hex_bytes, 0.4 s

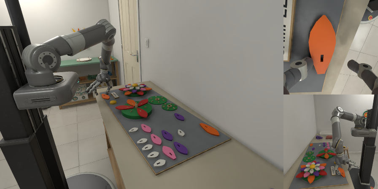R -358 519 1271, -19 97 -14, -77 -23 -59, 70, tips 0 -48 175, 30 124 157, 0 45 177, -30 125 157. Base. Camera 563, -1 39 92, 100 3 0

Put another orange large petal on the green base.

8E77907EDA3980585FA378008437AF8008008008007C97A7800800800800800800
